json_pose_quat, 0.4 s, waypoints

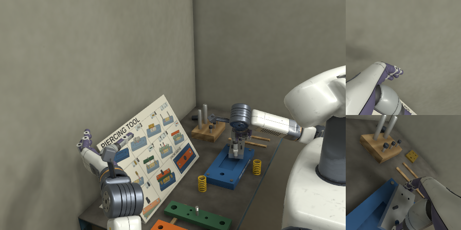R 425 -497 888, 0 -1 -100, 26 -97 1, 96, tips 15 -9 124, 23 102 124, 6 102 125, -10 43 56, -22 42 51. L 587 45 1195, 28 -95 13, -96 -28 2, 96, tips 15 12 123, 21 -106 124, 4 -106 125, -13 -107 122, -28 -104 102. Base. Camera 43 628 1632, 46 -77 -45, -87 -48 -6
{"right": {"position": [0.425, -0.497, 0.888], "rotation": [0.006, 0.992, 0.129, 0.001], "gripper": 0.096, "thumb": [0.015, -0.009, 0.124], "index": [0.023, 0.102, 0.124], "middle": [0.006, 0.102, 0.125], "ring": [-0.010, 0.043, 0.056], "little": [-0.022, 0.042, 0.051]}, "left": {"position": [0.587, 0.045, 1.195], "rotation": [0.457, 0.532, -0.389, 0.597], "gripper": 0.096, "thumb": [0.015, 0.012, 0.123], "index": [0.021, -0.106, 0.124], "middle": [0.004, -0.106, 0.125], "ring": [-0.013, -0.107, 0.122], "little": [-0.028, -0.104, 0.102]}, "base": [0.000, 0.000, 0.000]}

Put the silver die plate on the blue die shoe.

{"right": {"position": [0.427, -0.463, 0.891], "rotation": [-0.003, 0.998, 0.057, 0.000], "gripper": 0.081, "thumb": [0.016, 0.029, 0.127], "index": [0.023, 0.080, 0.127], "middle": [0.006, 0.085, 0.126], "ring": [-0.010, 0.044, 0.055]}, "left": {"position": [0.586, 0.046, 1.196]}}
